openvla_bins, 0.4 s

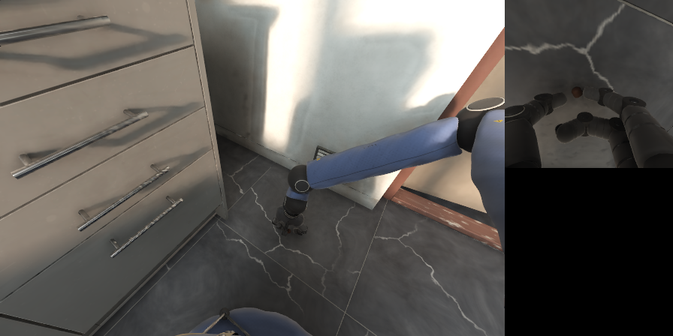R 145 256 922, 0 54 84, -91 -36 23, 14, tips 0 -49 171, 15 0 169, -15 -25 119. Base. Head 10 45. Camera 866, 0 -70 -71

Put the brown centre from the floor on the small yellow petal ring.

128 129 127 144 129 127 23 128 128 128 128 128 128 128 128 128 128 128 128 128 128
